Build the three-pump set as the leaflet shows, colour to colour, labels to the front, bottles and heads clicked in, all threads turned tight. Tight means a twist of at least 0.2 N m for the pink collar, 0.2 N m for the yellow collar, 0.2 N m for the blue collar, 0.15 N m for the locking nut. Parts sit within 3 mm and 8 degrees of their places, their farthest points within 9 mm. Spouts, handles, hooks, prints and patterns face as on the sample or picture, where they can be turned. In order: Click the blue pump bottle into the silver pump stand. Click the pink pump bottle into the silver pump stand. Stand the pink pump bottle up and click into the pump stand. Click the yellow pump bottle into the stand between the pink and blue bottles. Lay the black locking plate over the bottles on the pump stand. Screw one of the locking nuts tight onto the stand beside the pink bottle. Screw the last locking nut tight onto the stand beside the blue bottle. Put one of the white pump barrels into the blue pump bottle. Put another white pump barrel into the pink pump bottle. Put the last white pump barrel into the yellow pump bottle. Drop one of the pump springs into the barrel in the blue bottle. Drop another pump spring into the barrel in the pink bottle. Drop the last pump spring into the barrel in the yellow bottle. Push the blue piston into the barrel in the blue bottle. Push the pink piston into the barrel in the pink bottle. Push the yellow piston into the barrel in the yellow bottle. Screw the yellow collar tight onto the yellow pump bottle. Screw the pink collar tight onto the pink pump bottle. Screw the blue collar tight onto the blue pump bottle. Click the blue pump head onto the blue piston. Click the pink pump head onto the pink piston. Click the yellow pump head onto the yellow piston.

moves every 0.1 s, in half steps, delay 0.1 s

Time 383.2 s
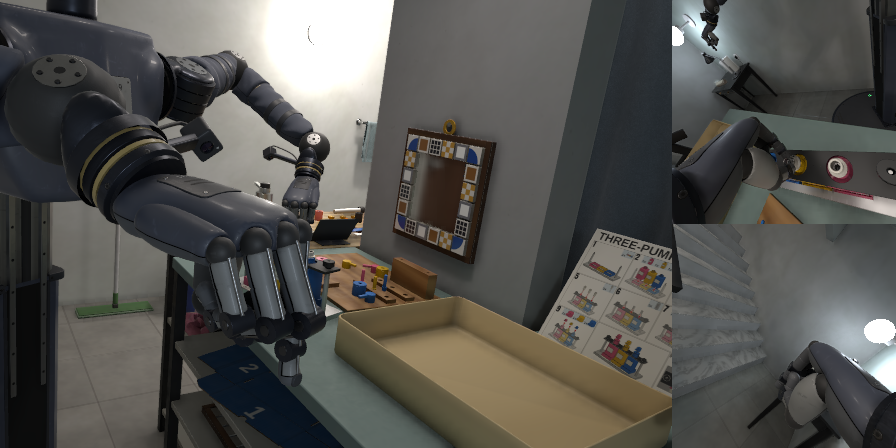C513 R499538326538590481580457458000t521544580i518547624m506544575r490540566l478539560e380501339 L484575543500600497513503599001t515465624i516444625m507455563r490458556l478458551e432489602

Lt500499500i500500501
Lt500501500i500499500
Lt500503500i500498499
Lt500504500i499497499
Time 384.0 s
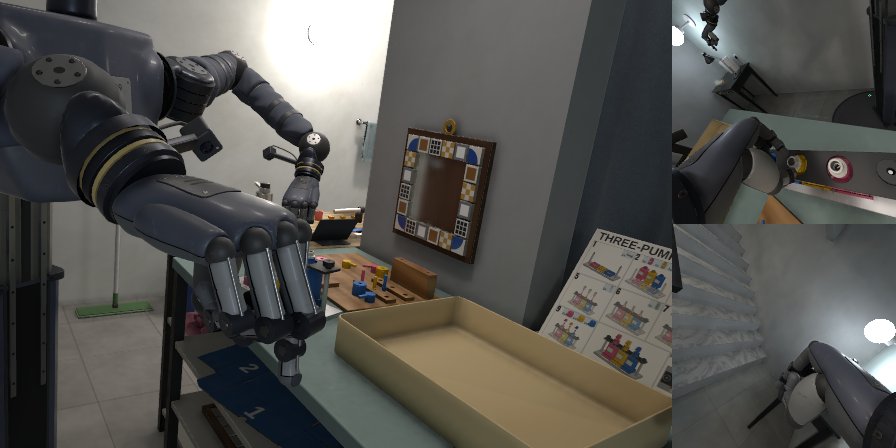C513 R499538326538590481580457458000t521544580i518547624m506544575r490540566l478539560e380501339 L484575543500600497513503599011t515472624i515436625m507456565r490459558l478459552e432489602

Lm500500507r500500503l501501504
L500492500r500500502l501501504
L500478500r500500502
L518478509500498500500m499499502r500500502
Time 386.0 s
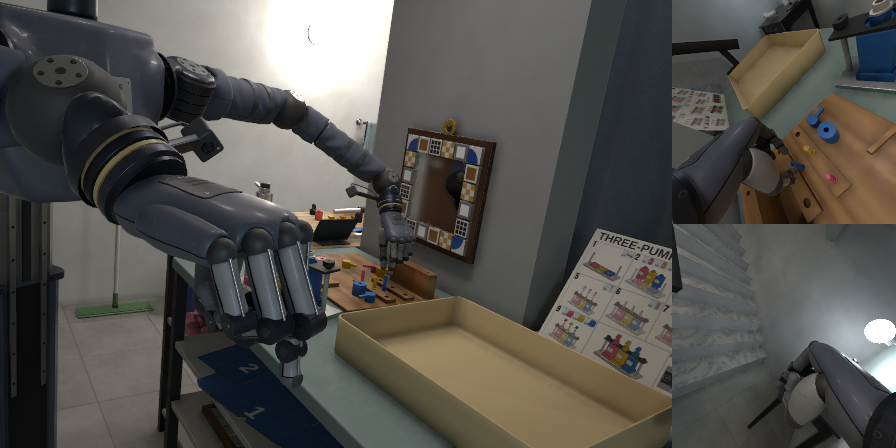C513 R499539326538590481580457458000t521544580i518547624m506544575r490540566l478539560e380501339 L545595572500600500464500593012t515472624i515434626m506456574r490460566l479461560e472508590

hold
hold
hold
L500512500
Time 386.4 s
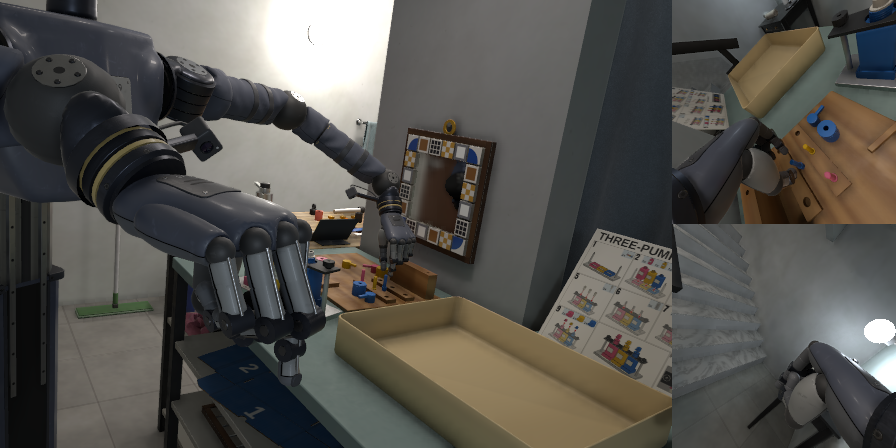C513 R499538326538590481580457458000t521544580i518547624m506544575r490540566l478539560e380501339 L545595572500600500464500593012t515472624i515434626m506456574r490460566l479461560e472508590

L500524500500498500500
L499530498
L500530500
L498526501
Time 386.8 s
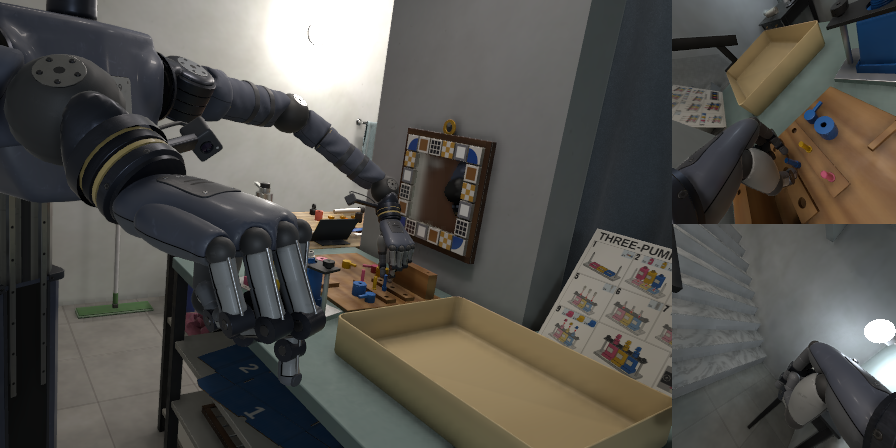C513 R499538326538590481580457458000t521544580i518547624m506544575r490540566l478539560e380501339 L545600572500600500464500593012t515472624i515434626m506456574r490460566l479461560e473510588

L498520501
L500510500
hold
hold
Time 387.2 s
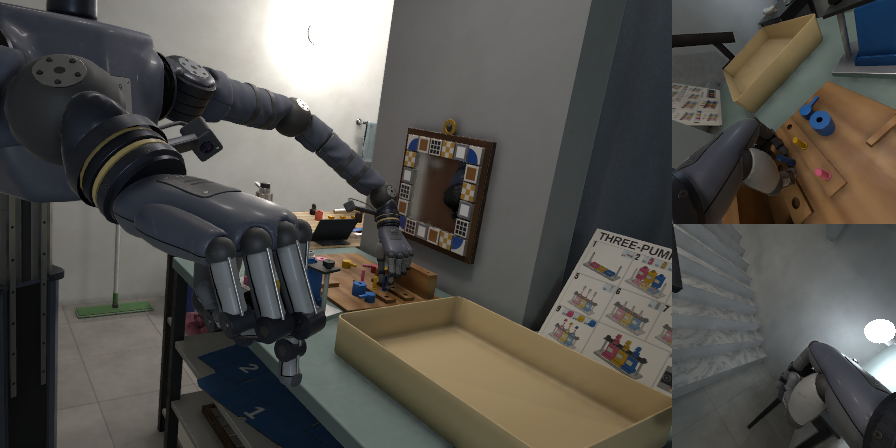C513 R499538326538590481580457458000t521544580i518547624m506544575r490540566l478539560e380501339 L545604572500600500464500593012t515472624i515434626m506456574r490460566l479461560e475512587

hold
L500500500
Lt500495500i500506500
hold
Lt500495500i501506500
Lt500496500i501506500
Lt500496500i501506500
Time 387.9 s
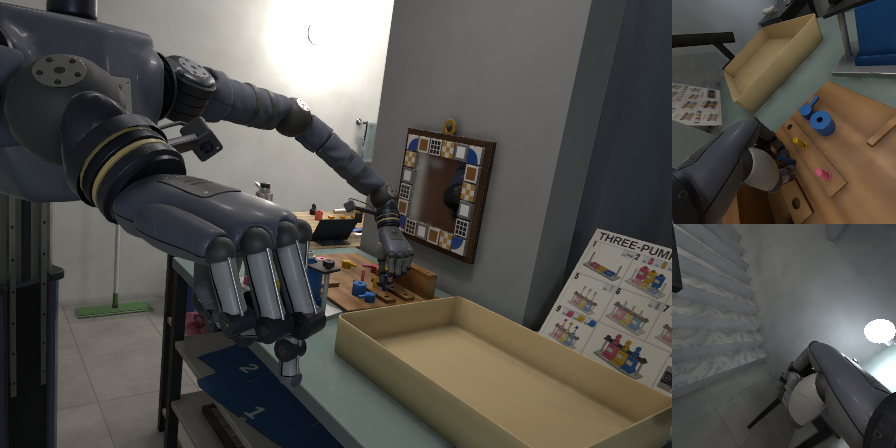C513 R499538326538590481580457458000t521544580i518547624m506544575r490540566l478539560e380501339 L545604572500600500464500593005t515468624i516440626m506456574r490460566l479461560e475512587

Lt500496500i501506500
Lt500495500i501506499
Lt500497499i500505498
Lt501492497i501508496m500500497r500499498l500499498
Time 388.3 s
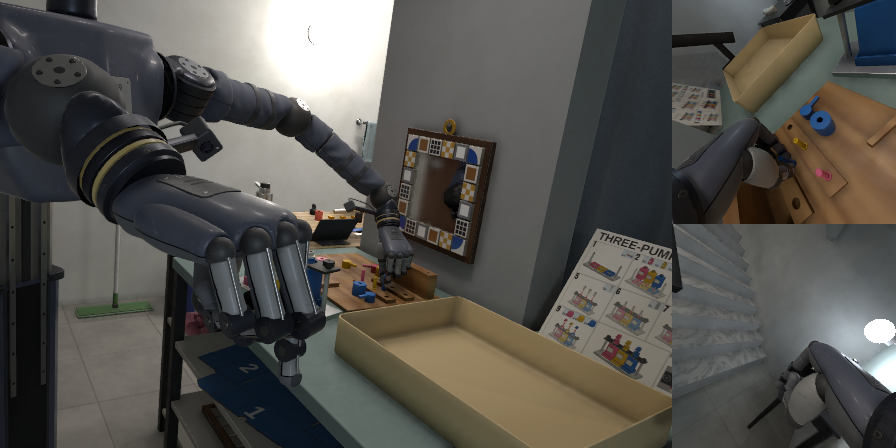C513 R499538326538590481580457458000t521544580i518547624m506544575r490540566l478539560e380501339 L545604572500600500464500593000t515465625i517444626m506456574r490460566l479461560e475512587

Lt501488495i502511495r500500497l501500497
L500492500m501500497r500500497l501499497
L500478500m501500497r500500497l501499497
L496458497500502500500t501490497i501511496m500500497r500500497
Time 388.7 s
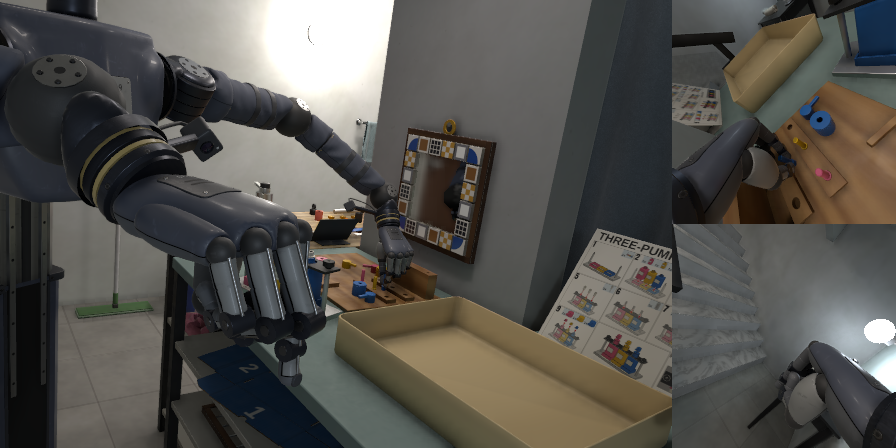C513 R499538326538590481580457458000t521544580i518547624m506544575r490540566l478539560e380501339 L545603572500600500464500593000t515464624i517445625m506456571r490460563l479461557e475512587

L492438493m500500497r500500497l500500498
L477426483500506500500
L457426466500510500500m500500497r500499497l500500498
L443434451500512500500
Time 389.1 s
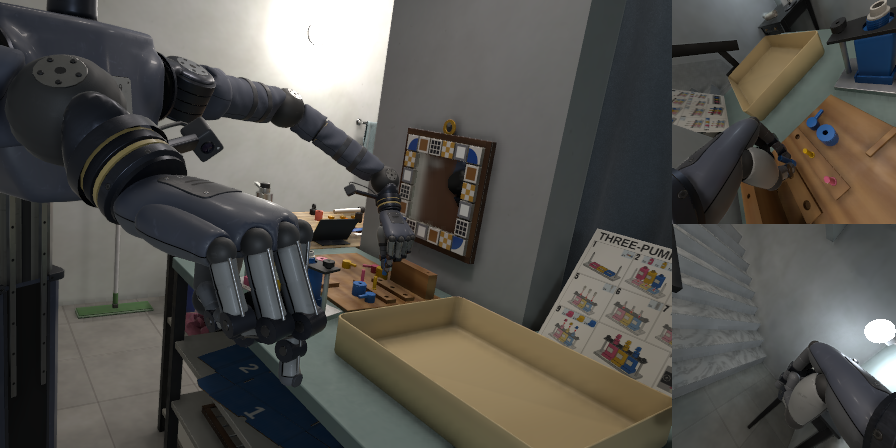C513 R499538326538590481580457458000t521544580i518547624m506544575r490540566l478539560e380501339 L543591570500600500466500594000t515464624i516445625m506456568r490460560l479460554e469506592

L432448443500514500500m500500497r500499498l500499498e442476531
L427460439498514501500
L425464435498514501500m500499497r499499498
L425466435499514503500
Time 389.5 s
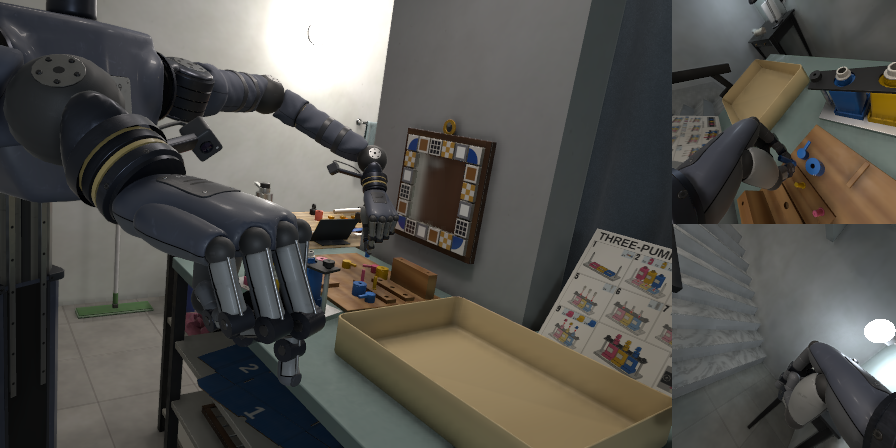C513 R499538326538590481580457458000t521544580i518547624m506544575r490540566l478539560e380501339 L529579559501600500475500597000t515464624i516445625m507456565r490459557l478459552e455500598

L425466435499514503500
L426464437498514501500
L425464438498514501500
L428468440500512500500
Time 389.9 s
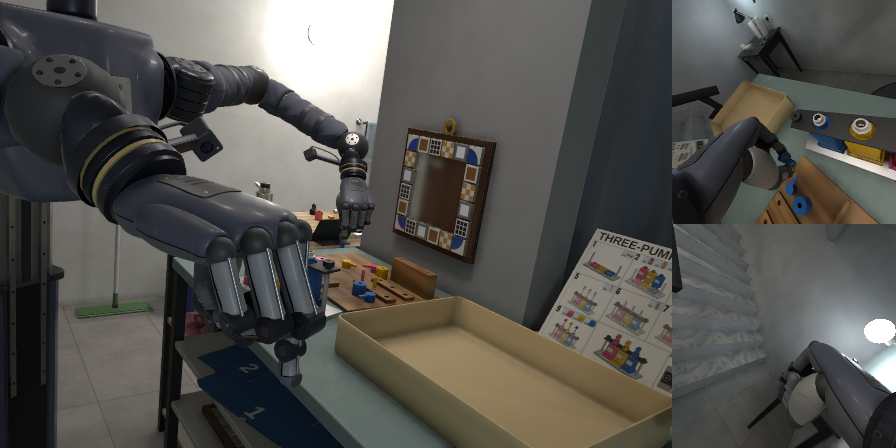C513 R499538326538590481580457458000t521544580i518547624m506544575r490540566l478539560e380501339 L513572545500600500485500599000t515464624i516445625m507455563r490458556l478459552e446495601

L435474444500508500500
L450486456498506501500
L469504476
L487512489
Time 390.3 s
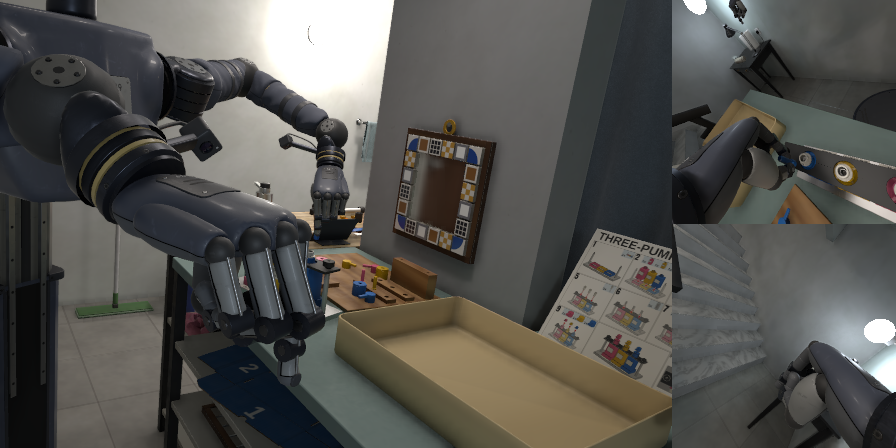C513 R499538326538590481580457458000t521544580i518547624m506544575r490540566l478539560e380501339 L499566533501600500492500600000t515464624i516445625m507455563r490458556l478459552e440492602

hold
L500504500
hold
hold
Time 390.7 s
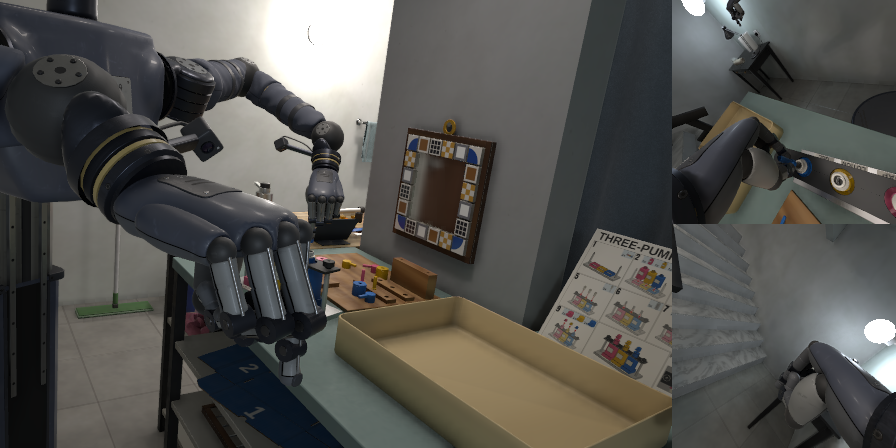C513 R499538326538590481580457458000t521544580i518547624m506544575r490540566l478539560e380501339 L497568532500600500493500600000t515464624i516445625m507455563r490458556l478459552e440492602

hold
hold
L502510499496500500500
L502522499491500500500
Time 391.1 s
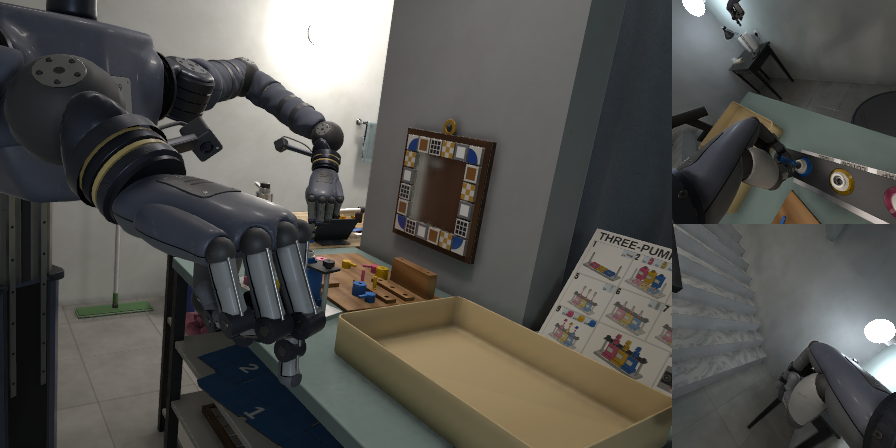C513 R499538326538590481580457458000t521544580i518547624m506544575r490540566l478539560e380501339 L497568532500600499493501600000t515464624i516445625m507455563r490458556l478459552e440492602

L500524500
L501518502
L500510500
hold
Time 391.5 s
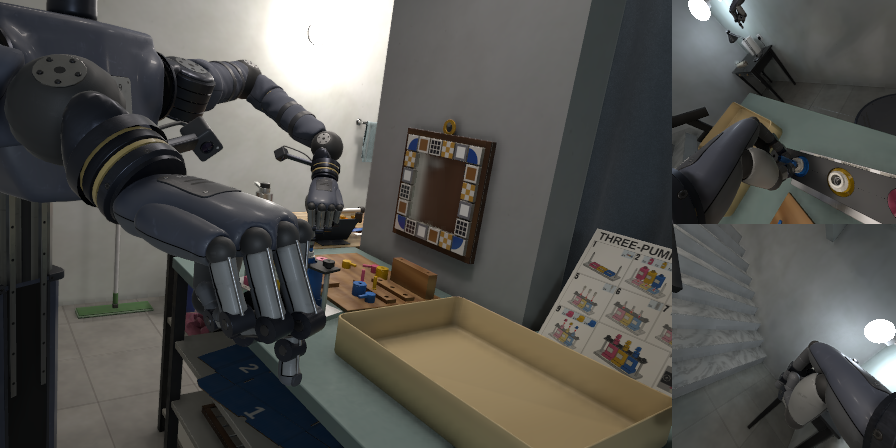C513 R499538326538590481580457458000t521544580i518547624m506544575r490540566l478539560e380501339 L497573532500600496493504600000t515464624i516445625m507455563r490458556l478459552e442493602

hold
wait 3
L500504500
L500510500
L500512500
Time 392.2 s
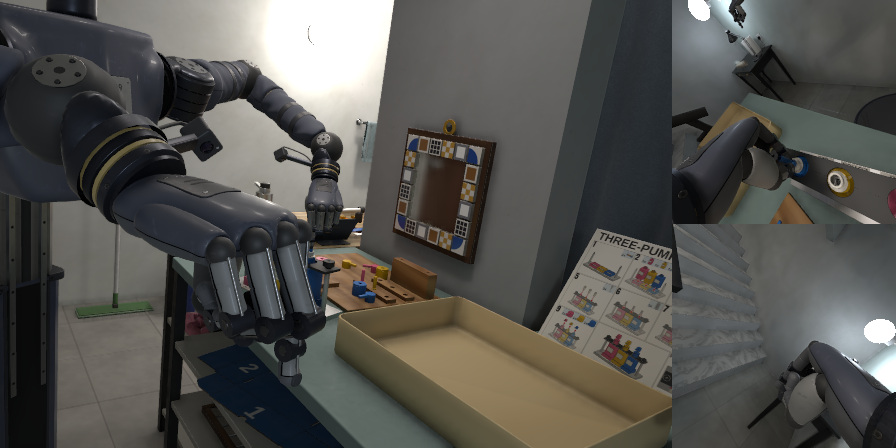C513 R499538326538590481580457458000t521544580i518547624m506544575r490540566l478539560e380501339 L497573531500600496493504600000t515464624i516445625m507455563r490458556l478459552e442493602

L501512502
L501514502
L501516502t502489497r500499499l500499499
hold
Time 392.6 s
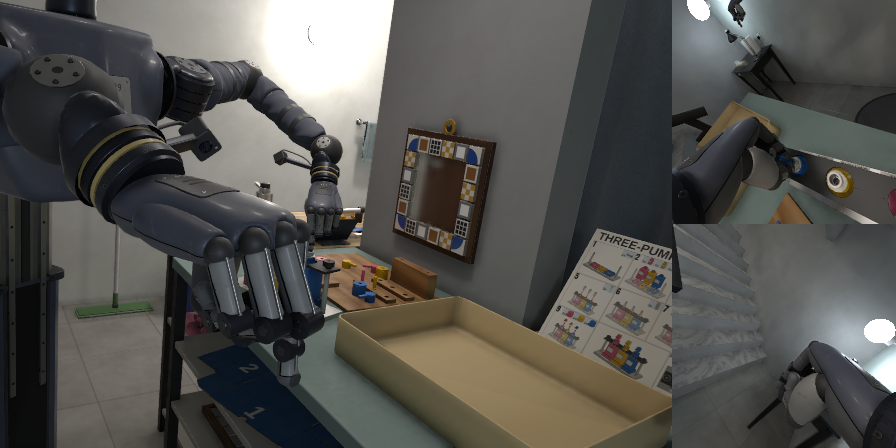C513 R499538326538590481580457458000t521544580i518547624m506544575r490540566l478539560e380500339 L497575531500600496493504600000t515464624i516446625m507455563r490458556l478459552e443494601

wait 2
Lt501495498i501505498
Lt500501500i500501500
Lt500502500i500499500
Lt500503500i500497500
Lt500504500i499496500
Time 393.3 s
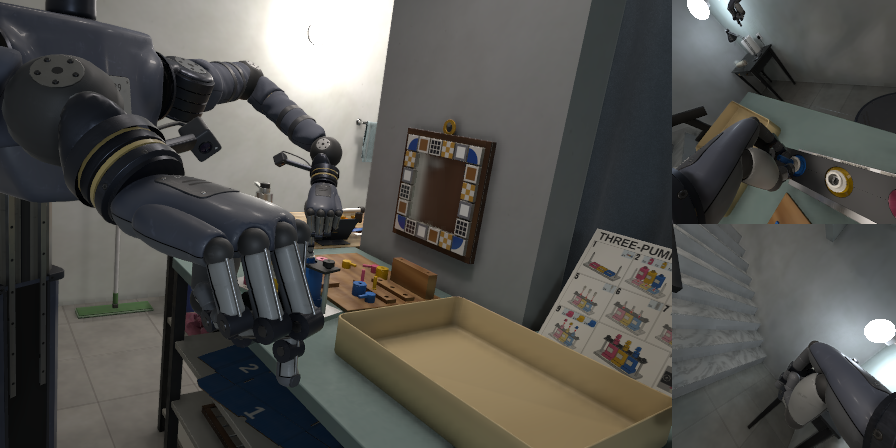C513 R499538326538590481580457458000t521544580i518547624m506544575r490540566l478539560e380501339 L497575531500600496493504600001t515465624i516445625m507455563r490457555l478458551e443494601

Lt500506500i499492500m500500502r500501502l500501502
Lt500506501i498491501m500503504r500501503
L500504500t500505501i499491501m500501505r500502507l501502505
L500492500t500500501i499495500m500502505r500500505l501501503
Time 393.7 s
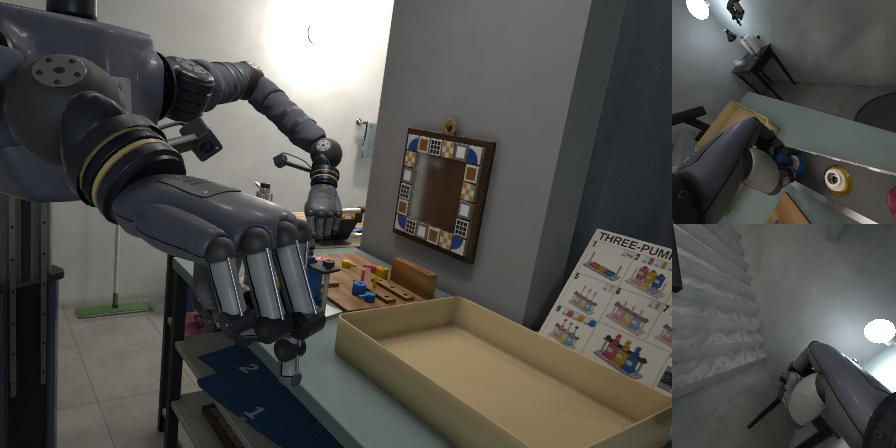C513 R499538326538590481580457458000t521544580i518547624m506544575r490540566l478539560e380501339 L497576532500600496493504600009t515471624i515437625m507457566r490458558l478459553e443494601

L500474500i500501500m500500507r500500503l501502504e488504502
L498454501504500500500t500498500r500500502l501502503
L497438504506500499500r500500502
L497446511504500500500r500500502l500500502
